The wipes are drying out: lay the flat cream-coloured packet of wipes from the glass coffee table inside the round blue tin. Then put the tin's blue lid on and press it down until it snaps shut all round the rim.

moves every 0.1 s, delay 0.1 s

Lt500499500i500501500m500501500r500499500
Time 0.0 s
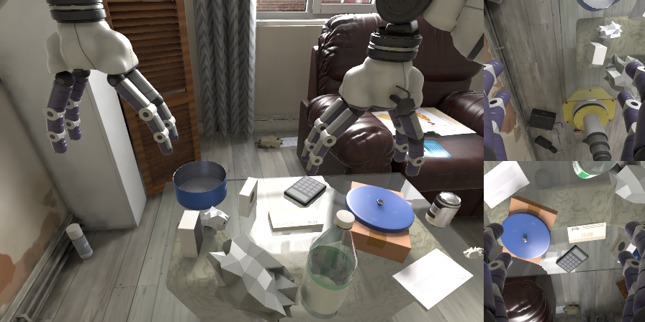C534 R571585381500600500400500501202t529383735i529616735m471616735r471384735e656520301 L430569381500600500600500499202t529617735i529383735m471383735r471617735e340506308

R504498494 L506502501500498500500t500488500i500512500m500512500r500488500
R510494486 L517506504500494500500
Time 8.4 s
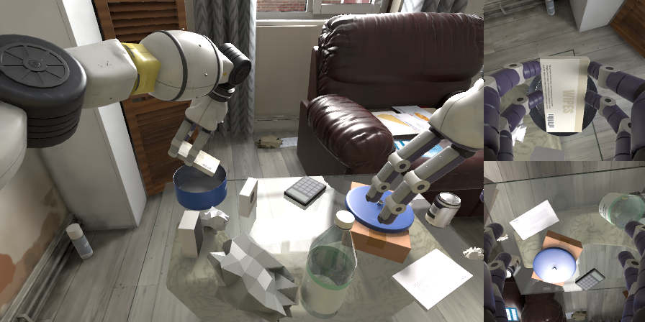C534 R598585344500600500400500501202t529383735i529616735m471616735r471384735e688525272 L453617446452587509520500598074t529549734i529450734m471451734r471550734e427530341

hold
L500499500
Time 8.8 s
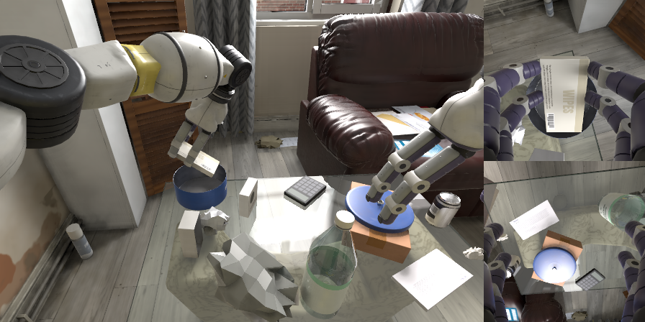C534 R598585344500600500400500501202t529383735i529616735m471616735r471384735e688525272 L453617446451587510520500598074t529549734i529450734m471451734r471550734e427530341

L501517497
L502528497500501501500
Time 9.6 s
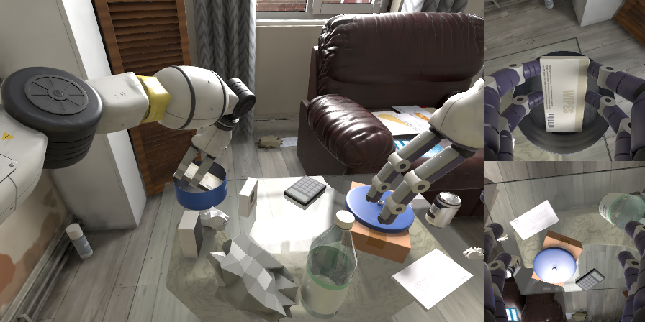C534 R598585344500600500400500501202t529383735i529616735m471616735r471384735e688525271 L456640444450586510520500598074t529549734i529450734m471451734r471550734e429542343

L502508500
L501504500
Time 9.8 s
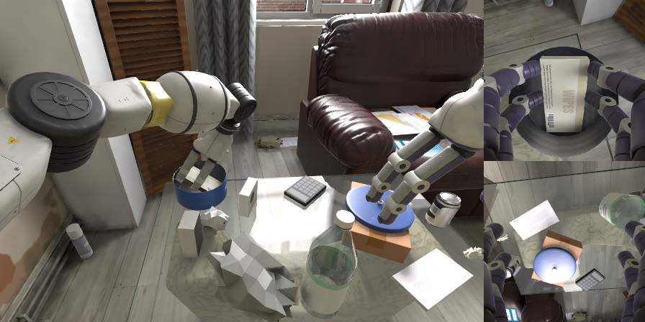C534 R598585344500600500400500501202t529383735i529616735m471616735r471384735e688525272 L456642444450586510520500598074t529549734i529450734m471451734r471550734e429543343

hold
hold
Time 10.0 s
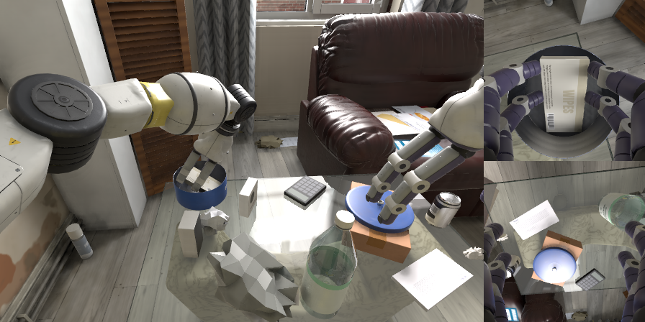C534 R598585344500600500400500501202t529383735i529616735m471616735r471384735e688525272 L456643444450586511521500598074t529549734i529450734m471451734r471550734e429543343

hold
Lt500490498i500515497m500514497r500485497
Lt500499500i500501500m500501500r500499500
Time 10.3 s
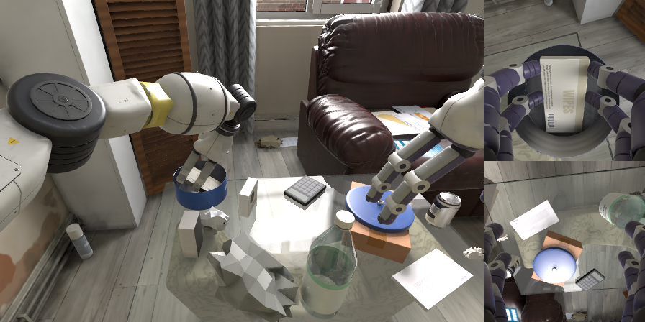C534 R598585344500600500400500501202t529383735i529616735m471616735r471384735e688525272 L456643444451586511521500598075t529550735i529449734m471450734r471550734e429543344

Lt500502500i500498500m500498500r500502500
Lt500504500i500496500m500496500r500504500
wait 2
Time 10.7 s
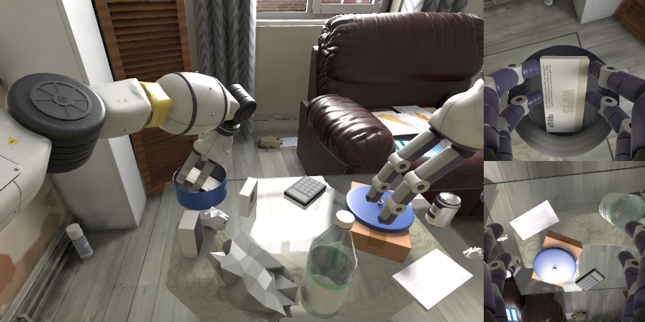C534 R598585344500600500400500501202t529383735i529616735m471616735r471384735e688525272 L456643444451586511521500598079t529552735i529447734m471448734r471553734e429543344

Lt500501500
hold
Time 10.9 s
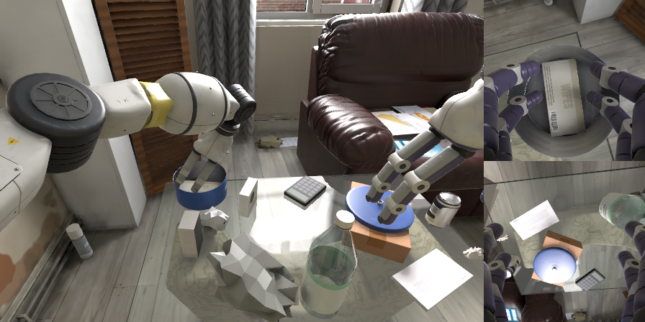C534 R598585344500600500400500501202t529383735i529616735m471616735r471384735e688525272 L456643444450586511521500598083t529554735i529446734m471446734r471554734e429543344

L500495500t500501500
L500486500
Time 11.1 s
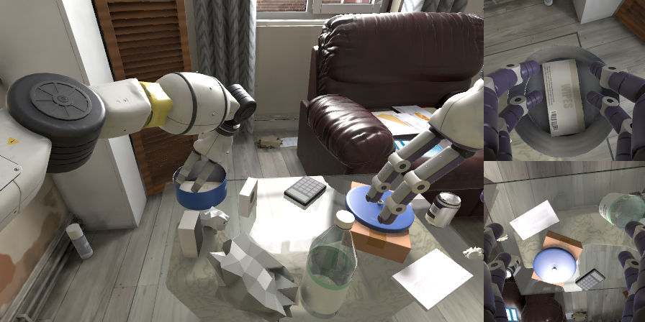C534 R598585344500600500400500501202t529383735i529616735m471616735r471384735e688525272 L456643444450586511521500598083t529554735i529445734m471446734r471554734e429543344

L500473500
L500462500
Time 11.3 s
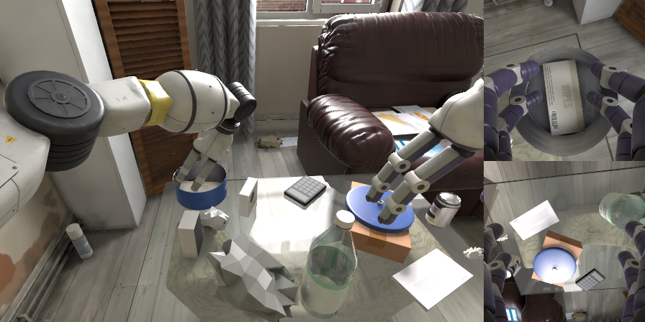C534 R598585344500600500400500501202t529383735i529616735m471616735r471384735e688525271 L456638444450586511521500598084t529555735i529445734m471446734r471554734e428539343

L507459498499499498500t500512500i500488500m500488500r500512500
L519465495498497495500t500524500i500476500m500476500r500524500
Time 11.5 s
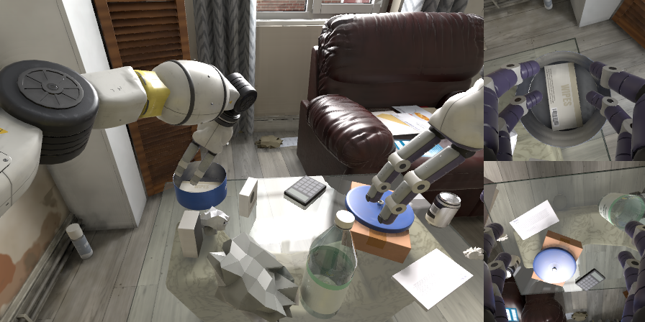C534 R598585344500600500400500501202t529383735i529616735m471616735r471384735e688525272 L457629444451586511521499598085t529555735i529445734m471445734r471555734e428535342

L532476493498496493500t500533500i500467500m500466500r500534500
L540485491498495492500t500532500i500464500m500463500r500537500
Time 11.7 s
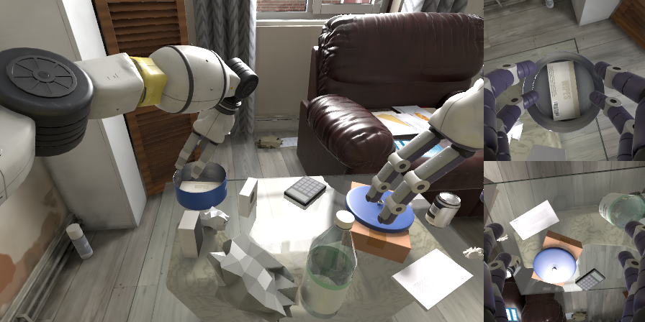C534 R598585344500600500400500501202t529383735i529616735m471616735r471384735e688525272 L460624443454588510519499598108t529567735i529434735m471434735r471566735e429534342

L543490489498494491500t500534500i500464500m500469501r500531501
L540493490499495491500t500522500i500473499m500473499r500527499
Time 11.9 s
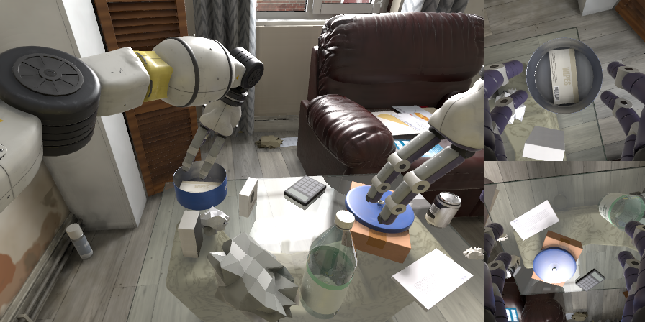C534 R598585344500600500400500501202t529383735i529616735m471616735r471384735e688525272 L472619440461592506515500599166t529596735i529404735m471404735r471596735e435534341

L532496492499496492500t500512500m500484499
L523497494499497495500t500506500
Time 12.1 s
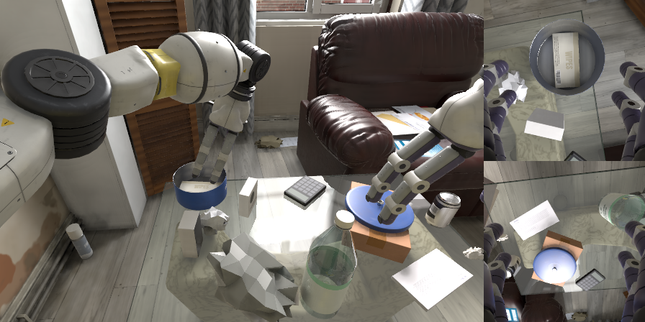C534 R598585344500600500400500501202t529383735i529616735m471616735r471384735e688525272 L478618438465594504512500599197t529611735i529388735m471391735r471609735e437534340

L514499497499499496500t500506499i500499500
L506500499t500503499
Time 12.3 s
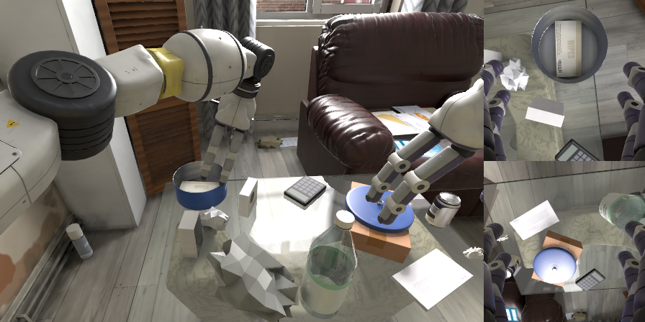C534 R598585344500600500400500501202t529383735i529616735m471616735r471384735e688525272 L484617437469595503509500600202t529615735i529384734m471383734r471617734e440535340

Lt500499500
Lt500499500
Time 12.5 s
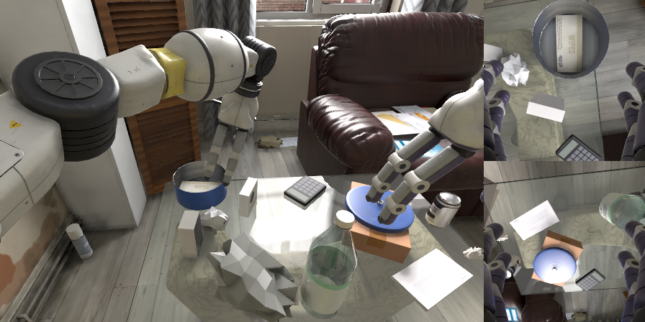C534 R598585344500600500400500501202t529383735i529616735m471616735r471384735e688525272 L485617437470596503509500600202t529618734i529383734m471383734r471617734e440535340

hold
L505500499500499499500
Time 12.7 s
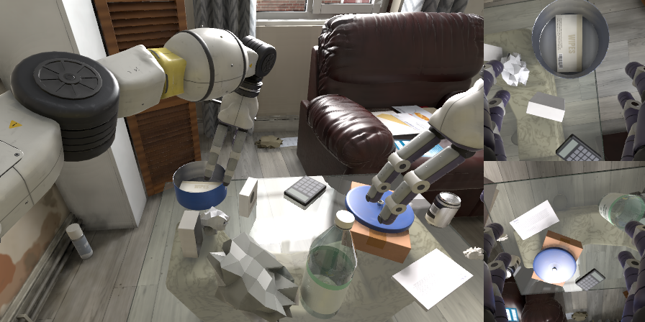C534 R598585344500600500400500501202t529383735i529616735m471616735r471384735e688525272 L485617437471596503509500600202t529617734i529383734m471383734r471617734e440535340

L514500496500498497500
L527501493500497494500
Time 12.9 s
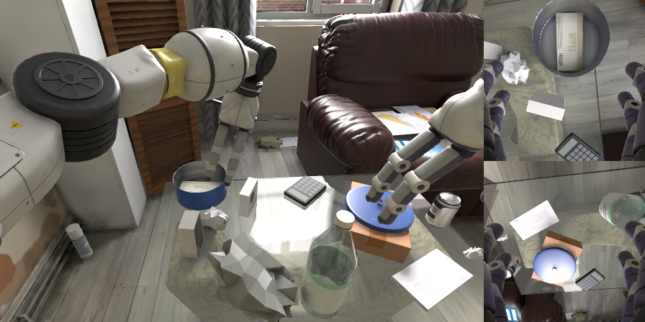C534 R598585344500600500400500501202t529383735i529616735m471616735r471384735e688525272 L488617436473596502508500600202t529617734i529383734m471383734r471617734e441535340

L539501490501495491500e506497498
L545500488501495489500e506496497
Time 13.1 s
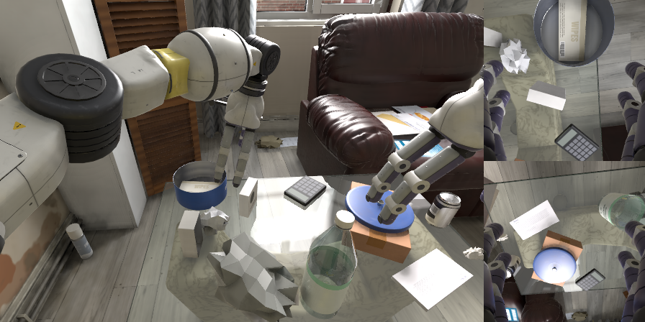C534 R598585344500600500400500501202t529383735i529616735m471616735r471384735e688525272 L497618434479598502504499600202t529617734i529383734m471383734r471617734e442535339

Re500500500 L548499488501495489500e504497497
L548499488501495488500
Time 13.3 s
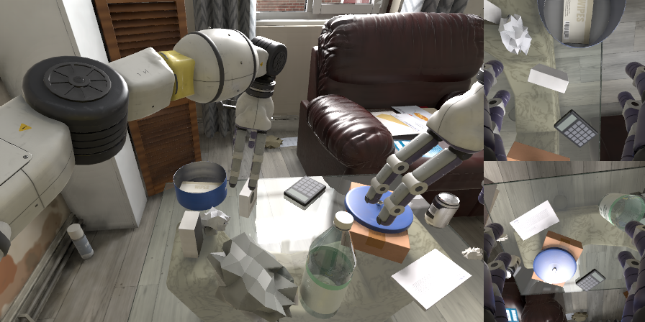C534 R598586345500600500400500501202t529383735i529616735m471616735r471384735e688525272 L508618432487599502500498600202t529617734i529383734m471383734r471617734e445536339

L549506487500495487500
L548500488500494487500
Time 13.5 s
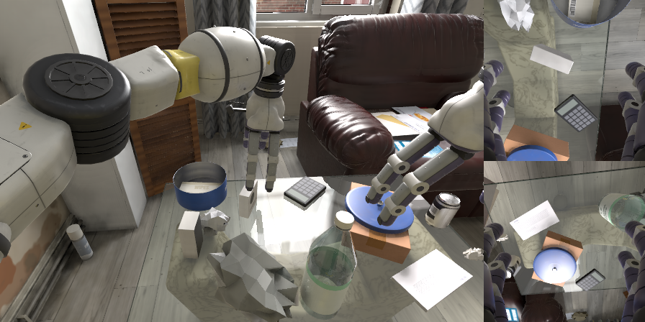C534 R598586344500600500400500501202t529383735i529616735m471616735r471384735e688525271 L519619428495600501495498600202t529617734i529383734m471383734r471617734e445535338

L548494487501494487500
L549501488500495487500
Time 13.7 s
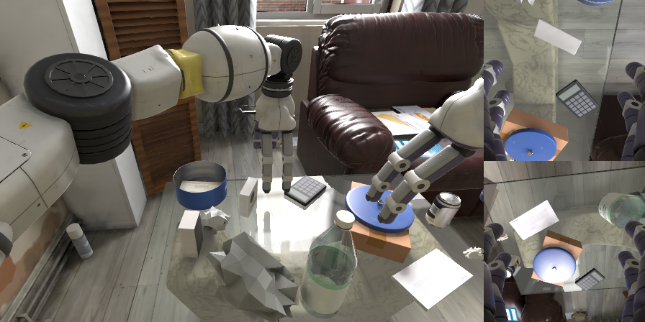C534 R598585344500600500400500501202t529383735i529616735m471616735r471384735e688525272 L527617427501600502491498600202t529617734i529383734m471383734r471617734e446535339

L549505488500495487500
L548500487501495487500
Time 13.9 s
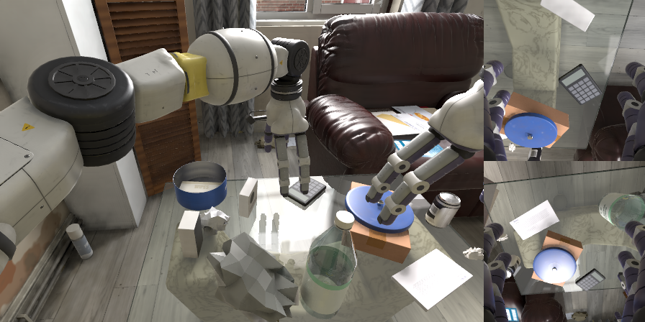C534 R598586344500600500400500501202t529383735i529616735m471616735r471384735e688525272 L541619423511599502486499599202t529617734i529383734m471383734r471617734e447536338

L548499487502495486500
L549501487503495487500
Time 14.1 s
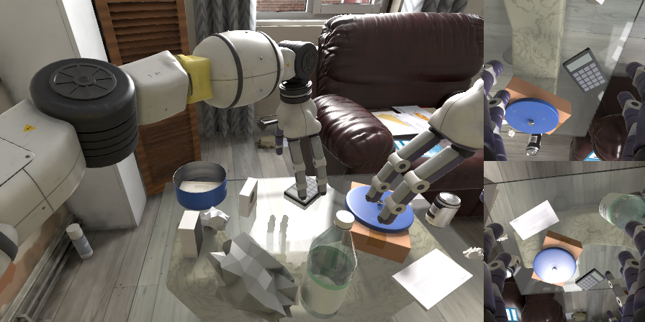C534 R598585344500600500400500501202t529383735i529616735m471616735r471384735e688525272 L549618421518598504483499598202t529617734i529383734m471383734r471617734e448536338

L548502487503495487500e494497502
L549500486504495487500e494498502
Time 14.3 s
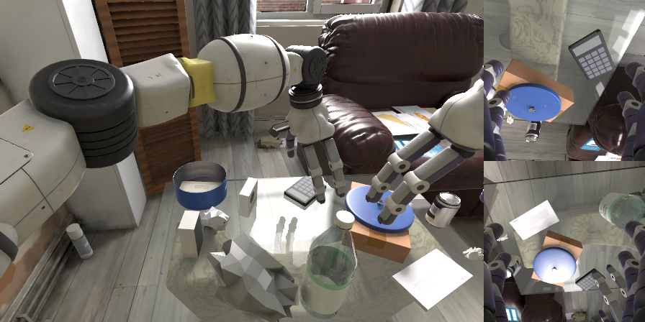C534 R598585344500600500400500501202t529383735i529616735m471616735r471384735e688525272 L563619417527596508477499597202t529617734i529383734m471383734r471617734e447536338

L548500487504495487500e495501502
L549500487504495486500e497501502
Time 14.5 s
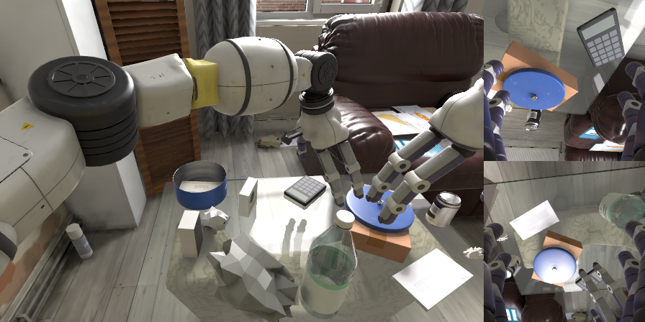C534 R598585344500600500400500501202t529383735i529616735m471616735r471384735e688525272 L571618415533594511474498596202t529617734i529383734m471383734r471617734e448535338

L548501487504495487500
L547501487504495487500
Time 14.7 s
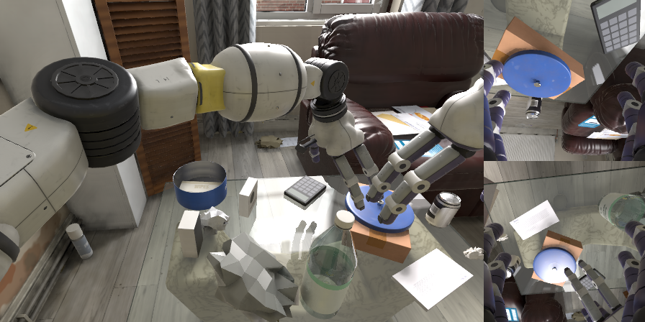C534 R598585344500600500400500501202t529383735i529616735m471616735r471384735e688525272 L582619413540590515470498595202t529617734i529383734m471383734r471617734e449536337

L549501486504495487500
L547502487504495488500
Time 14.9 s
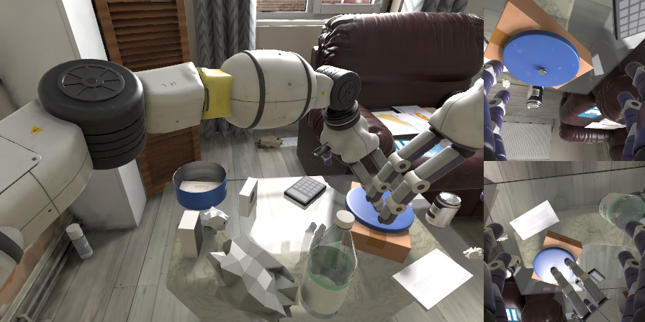C534 R598585344500600500400500501202t529383735i529616735m471616735r471384735e688525272 L593619410547586519465498594202t529617734i529383734m471383734r471617734e451536337

L545502487504495488500
L537501490504496489500
